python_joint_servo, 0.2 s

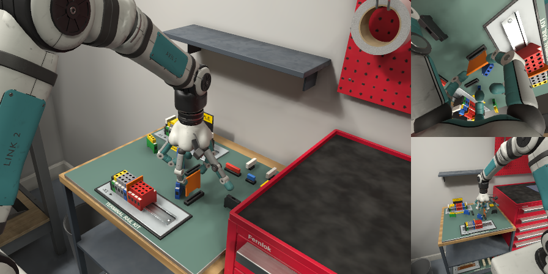R joints -8 28 98 0 53 -78, 606 75 94, 0 0 -100, 8 100 0, 104, tips 0 -126 121, 32 -10 147, 16 22 108, -16 22 108, -31 -10 148. Torso joints 594. Base. Camera 4 -411 650, 70 51 -50, 61 -80 3
arm.servo_j([-0.136, 0.488, 1.717, 0.001, 0.933, -1.355])
arm.gripper.move(0.104)
arm.move_thumb(0.000, -0.126, 0.121)
arm.move_index(0.032, -0.010, 0.147)
arm.move_middle(0.016, 0.022, 0.108)
arm.move_ring(-0.016, 0.022, 0.108)
arm.move_little(-0.031, -0.010, 0.148)
torso.move(0.594)
base.move(0.000, 0.000, 0.000)

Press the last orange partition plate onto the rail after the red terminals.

arm.servo_j([-0.163, 0.404, 1.774, 0.000, 0.962, -1.327])
arm.move_index(0.023, -0.009, 0.145)
arm.move_little(-0.022, -0.008, 0.145)
